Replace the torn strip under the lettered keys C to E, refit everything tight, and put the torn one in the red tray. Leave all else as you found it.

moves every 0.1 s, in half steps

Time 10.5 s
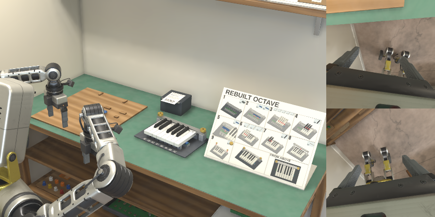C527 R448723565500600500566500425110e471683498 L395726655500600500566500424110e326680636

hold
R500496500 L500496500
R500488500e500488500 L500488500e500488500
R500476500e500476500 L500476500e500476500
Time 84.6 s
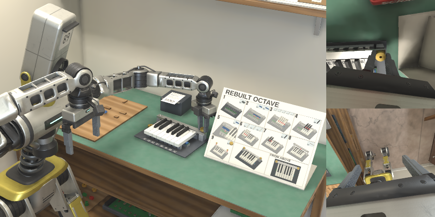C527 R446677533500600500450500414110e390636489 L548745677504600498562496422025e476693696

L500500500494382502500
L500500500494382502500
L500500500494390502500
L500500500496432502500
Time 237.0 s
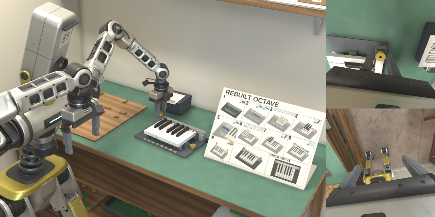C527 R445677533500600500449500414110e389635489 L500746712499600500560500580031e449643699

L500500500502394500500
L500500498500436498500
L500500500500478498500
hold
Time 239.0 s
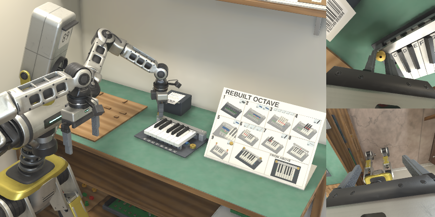C527 R445677533500600500449500414110e389635489 L500746712500600501517501401023e437656708

L502500500500614500500
L502500500498614500500
L502500498498614502500
L502500498500614502500
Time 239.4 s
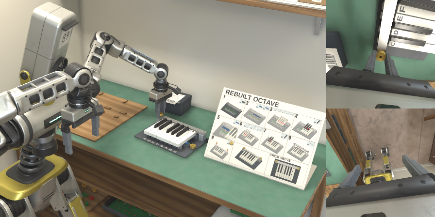C527 R445677533500600500449500414110e389635489 L500746712499600501428500431023e436659710

L502500498498614500500
L502500498498614500500
L500500498498614500500
L500500498500614502500
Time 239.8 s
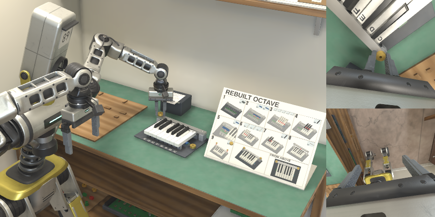C527 R445677533500600500449500414110e389635489 L500746712500600501400500510023e434662711

L500500498500614502500
L500500498498614502500
L500500498498606502500
L500500498500566502500
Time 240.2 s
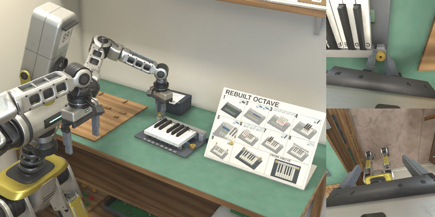C527 R445677533500600500449500414110e389635489 L500746712500600501441499581023e433665711

hold
hold
L500500498500500500500
hold
hold
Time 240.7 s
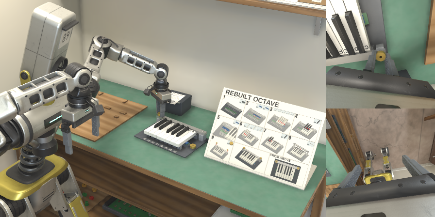C527 R445677533500600500449500414110e389635489 L500746712500600501450499587023e433665712

L500500498500452500510
L500500498500402500508
L500500500500386500500
L500500502500386500500
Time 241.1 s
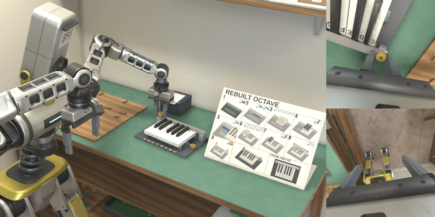C527 R445677533500600500449500414110e389635489 L500746711500600500411499546031e434663711

L500500502500386500500
L500500500502386500500
L500500500502386500500
L498500500500386500500e504490496
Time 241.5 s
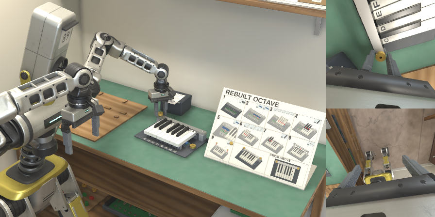C527 R445677533500600500449500414110e389635489 L500746712499600501412500452031e436660710

L500500500500386498500
L500500500500386498500
L500500500500386500500
L500500500500386500500
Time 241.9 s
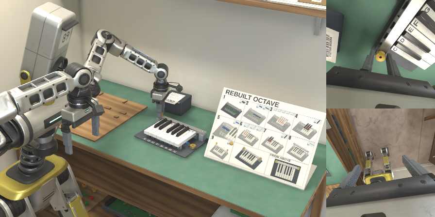C527 R445677533500600500449500414110e389635489 L500746712500600500480500402031e437657709

L500500500500386500500
L500500500500386500500
L500500500500386500500
L500500500500386500500
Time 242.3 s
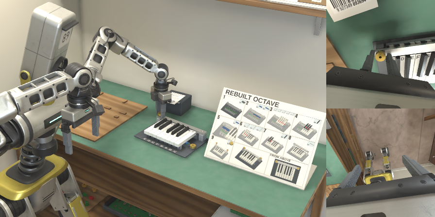C527 R445677533500600500449500414110e389635489 L500746712499600500561501421031e440653707

L500500500502386500500
L500500500502388500500
L500500500500388498500
L500500500500386498500
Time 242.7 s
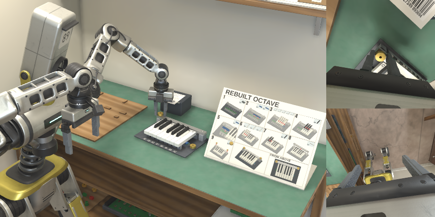C527 R445677533500600500449500414110e389635489 L500746712500600501600500495031e443649704

L500500500500386500500
L500500500500386500500
L500500500500386498500
L500498500502386498500
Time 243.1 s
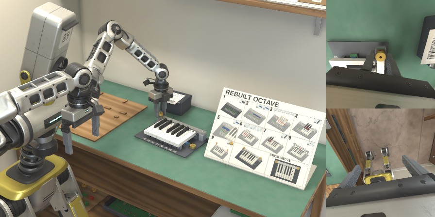C527 R445677533500600500449500414110e389635489 L500746712500600500568500573031e447644700

L500498500500388500500
L500500500500396500500
L500500500500434500500
L500500500500476500500
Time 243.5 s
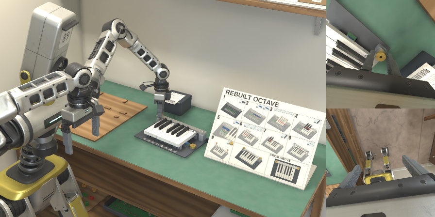C527 R445677533500600500449500414110e389635489 L500746712499600500515500599031e452641696

hold
hold
L500500500500550500469
L500500500500600500500
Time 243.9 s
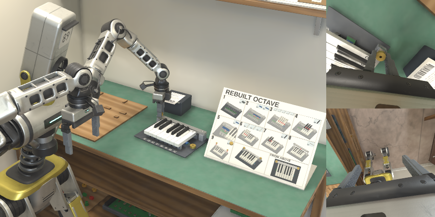C527 R445677533500600500449500414110e389635489 L500746712500600500537500593023e450641697

L500502500500616500500
L500502500500616500500
L500502500500616502500
L500502500498616502500
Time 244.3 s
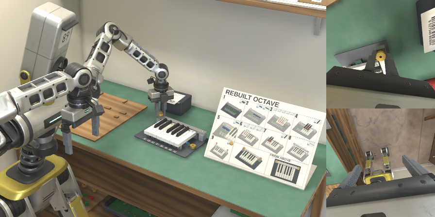C527 R445677533500600500449500414110e389635489 L500746712500600501595500530023e445646702

L500502500498616502500
L500502500500616500500
L500502500500616500500
L500502500500616502500
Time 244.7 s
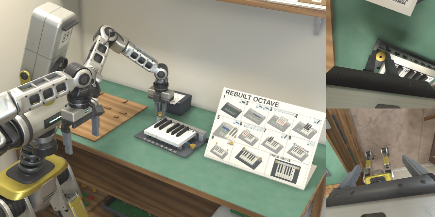C527 R445677533500600500449500414110e389635489 L500746712500600501589500455023e440651706

L500502500500616502500
L500502500500614502500
L502502500500616502500
L502500500500616502500
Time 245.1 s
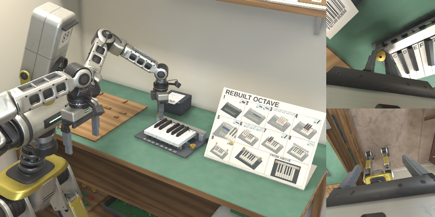C527 R445677533500600500449500414110e389635489 L500746712500600501522501402023e438656708

L502500500498616500500
L502502500498616500500
L502502498500616500500
L502500498500616500500
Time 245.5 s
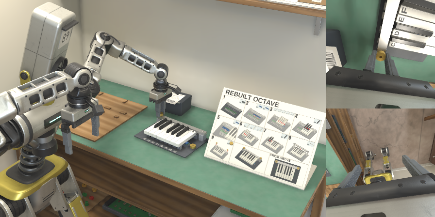C527 R445677533500600500449500414110e389635489 L500746712500600501431500428023e436659710

L500500498500616502500
L500502498500616502500
L500500498498616502500
L500500498498618502500
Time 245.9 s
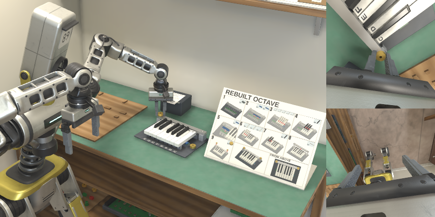C527 R445677533500600500449500414110e389635489 L500746712500600500400500506023e434662711

L500500498500620502500
L500502500500612500500
L502502500500572500500
hold
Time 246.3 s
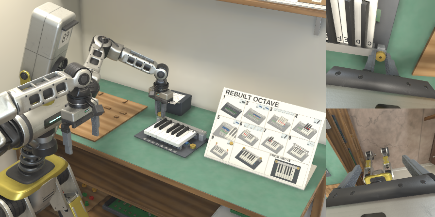C527 R445677533500600500449500414110e389635489 L500746712499600501424499565024e434664711

L502500500
hold
L500500500500506500500
L502500500498542500500
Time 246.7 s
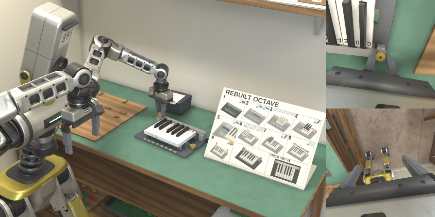C527 R445677533500600500449500414110e389635489 L500746712499600501429499570023e434664711

L502500500498572500500
L500500498500556500500
L500500498500524500500
hold
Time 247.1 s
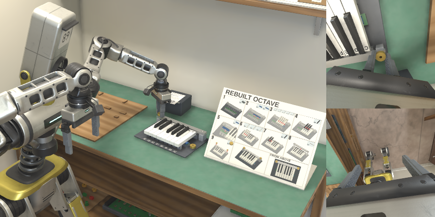C527 R445677533500600500449500414110e389635489 L500746712500600500453499588024e433665712

hold
L500500498500502500510
hold
L500500500
hold
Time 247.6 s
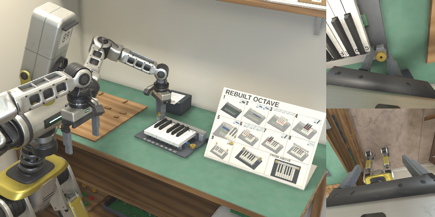C527 R445677533500600500449500414110e389635489 L500746711500600500454499589034e433665712

hold
hold
L500498500
L500488500
L500476498500498500500
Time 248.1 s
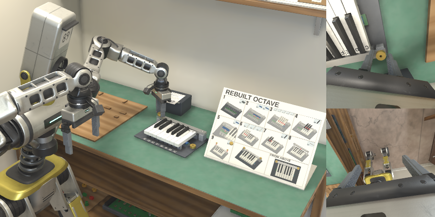C527 R445677533500600500449500414110e389635489 L500744712500600500454499589034e433665712

L506464490500490500500
L513460481500476500500
L526474461500454500500
L539492444500432500500
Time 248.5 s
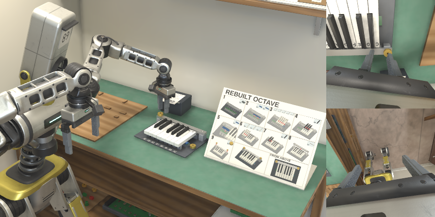C527 R445677533500600500449500414110e389635489 L505738705500600500432500574034e434663711

L547504432500416500500
L552508426500410500500
L552510424500408500500
L552510424500406500500e562534491
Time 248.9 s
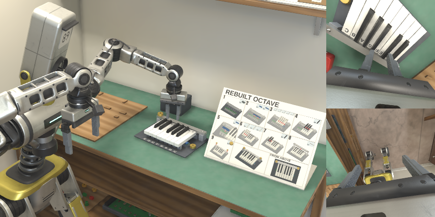C527 R445677533500600500449500414110e389635489 L516740689499600500401499515034e447666710

L552510426502406500500e567546487
L552510424502406500500
L550510424500406498500
L550510426500408498500
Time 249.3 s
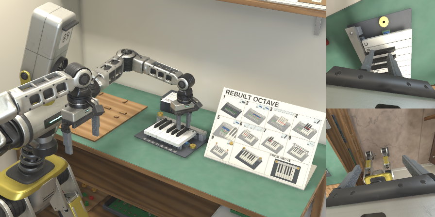C527 R445677533500600500450500414110e389635489 L527742672500600501415500447034e462676706

L549510428500410500500
L547510434500416500500
L534506450500438498500
L522504467500460498500
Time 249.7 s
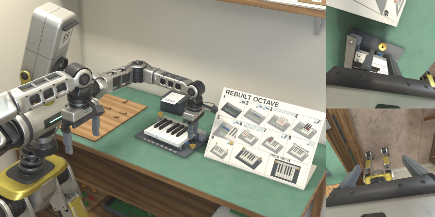C527 R445677533500600500449500414110e389635489 L536743660499600500455500411034e474687698

L509502486500480500500
L502500496500494500500
hold
L500500500
L500502500
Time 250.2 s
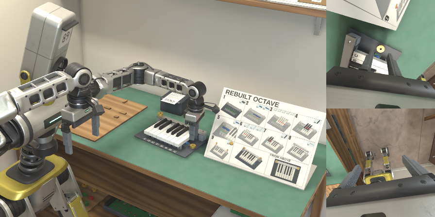C527 R445677533500600500449500414110e389635489 L536744659499600500460500408034e476688697

L500512500
L500522500
L498536500
L498546500
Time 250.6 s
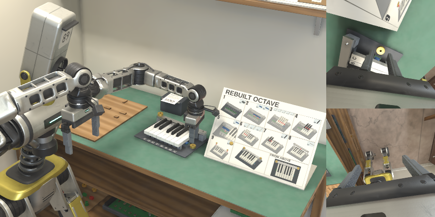C527 R445677533500600500449500414110e389635489 L536747659499600500460500408034e476689697

L500542500
L500534500
L500522500
L500512502
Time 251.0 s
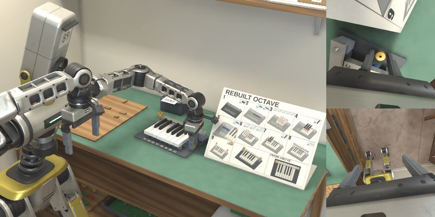C527 R445677533500600500449500414110e389635489 L536756658499600501460500408034e476691696

hold
L500500500
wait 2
L500500500500500500465
hold
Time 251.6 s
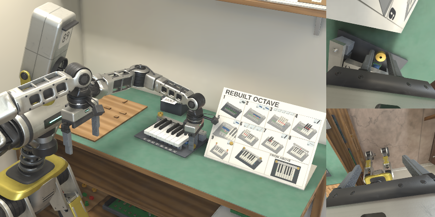C527 R445677533500600500449500414110e389635489 L536756659499600500460500408026e476691696

hold
hold
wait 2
L500490500
L500478500
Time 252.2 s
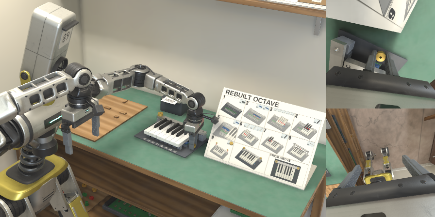C527 R445677533500600500449500414110e389635489 L536755659499600501460500408023e476691696

L502462502500502500500
L506452508500506500500
L517454525500520500500
L528462543500534500500
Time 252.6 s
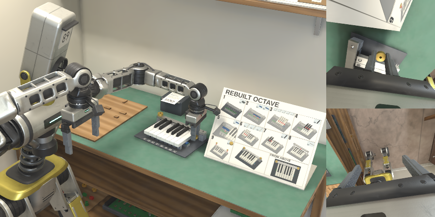C527 R445677533500600500449500414110e389635489 L538746661500600501453500412023e476689697

L539476560500548500500
L545486566500554500500
L535494554500544500500
L522496535500528498500
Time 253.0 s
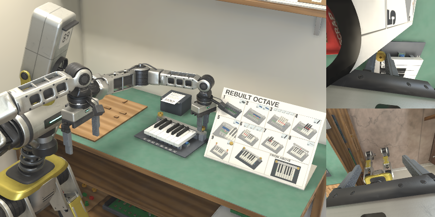C527 R445677533500600500450500414110e389635489 L547743675499600500424499435023e478690695

L511498517500514498500
hold
hold
L500500500502500500500
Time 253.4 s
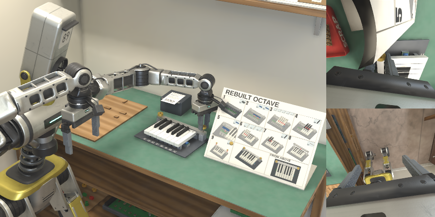C527 R445677533500600500449500414110e389635489 L548742676500600500422500438023e478690695

hold
hold
L500502500
L500506502498500500500
L500512502
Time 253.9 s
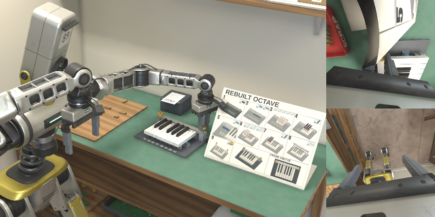C527 R445677533500600500449500414110e389635489 L548743676500600500422500438023e478690695

L500514502
L500512500
L500508500
L500504500
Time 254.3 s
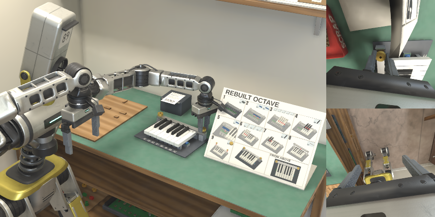C527 R445677533500600500449500414110e389635489 L548745677500600500422500438023e478690695

hold
hold
L500502500498544498500
L500504500498586496500
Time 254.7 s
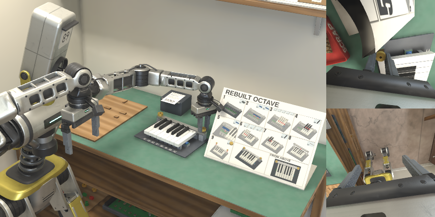C527 R445677533500600500449500414110e389635489 L548745676500600499410500457023e478690695

L500504500498600492500
L500502500498600492500
L500502500500602494500
L500502500502602494500
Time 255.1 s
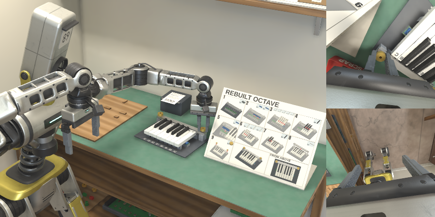C527 R445677533500600500449500414110e389635489 L548746676502600497405503531023e476690696

L500502500502600494500
L500502500502600494500
L500502500502602494500e500492504
L500502500502594496500
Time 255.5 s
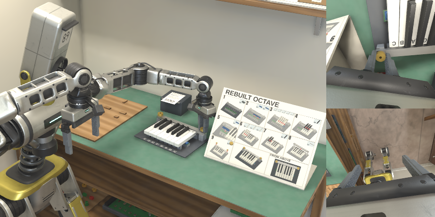C527 R445677533500600500449500414110e389635489 L548746676503600497445504584023e476689696

L500502500502558496500
L500502500500522498500
hold
hold
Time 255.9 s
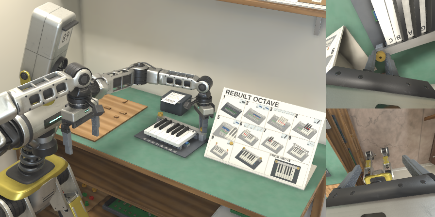C527 R445677533500600500449500414110e389635489 L548746676503600497469504595023e476689697

L500502500498450502510
L500502500496400502508
L500502500494382504500
L502500500494382504500
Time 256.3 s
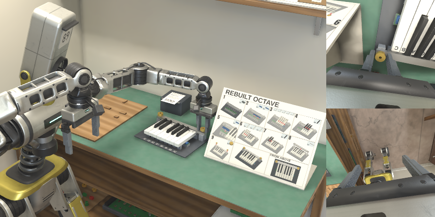C527 R445677533500600500450500414110e389635489 L548746677503600497415505552031e476689697

L500500498496382504500
L500498500496382504500
L500498500496382504500
L500500500496382504500
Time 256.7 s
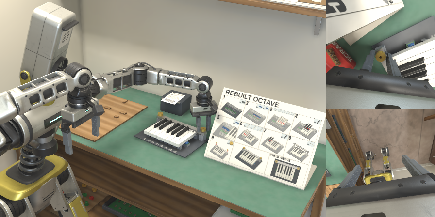C527 R445677533500600500449500414110e389635489 L548746677503600497403503477031e476689697

L500500500496384504500
L500500500496384504500
L500500500496382504500
L500500500496382504500e500494502
